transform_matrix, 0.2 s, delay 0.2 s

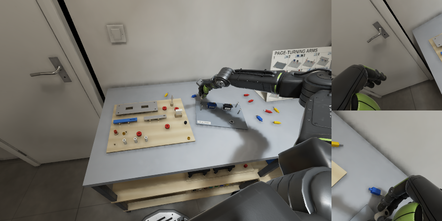R 570 -467 79, 6 -2 -100, 98 -20 6, 5, tips 15 36 124, 25 56 126, 6 57 125, -10 42 59, -22 41 53. L 378 272 375, 0 0 -100, -100 0 0, 96, tips 15 12 123, 21 -106 124, 4 -106 125, -13 -107 122, -28 -104 102. Base. Head -23 46. Camera 96 -32 575, 64 -27 -72, -39 -92 0
right matrix: 0.197 0.979 0.058 0.570 0.980 -0.196 -0.025 -0.467 -0.013 0.062 -0.998 0.079; gripper: 0.005; thumb: 0.015 0.036 0.124; index: 0.025 0.056 0.126; middle: 0.006 0.057 0.125; ring: -0.010 0.042 0.059; little: -0.022 0.041 0.053
left matrix: 0.002 -1.000 -0.002 0.378 -1.000 -0.002 -0.001 0.272 0.001 0.002 -1.000 0.375; gripper: 0.096; thumb: 0.015 0.012 0.123; index: 0.021 -0.106 0.124; middle: 0.004 -0.106 0.125; ring: -0.013 -0.107 0.122; little: -0.028 -0.104 0.102
base: 0.000 0.000 0.000
head: -0.400 0.798

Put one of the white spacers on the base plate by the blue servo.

right matrix: 0.198 0.978 0.069 0.570 0.980 -0.196 -0.029 -0.467 -0.015 0.074 -0.997 0.077; gripper: 0.000; thumb: 0.016 0.041 0.123; index: 0.024 0.054 0.125; middle: 0.006 0.054 0.124; ring: -0.010 0.041 0.059
left matrix: 0.002 -1.000 -0.002 0.378 -1.000 -0.002 -0.002 0.272 0.002 0.002 -1.000 0.375
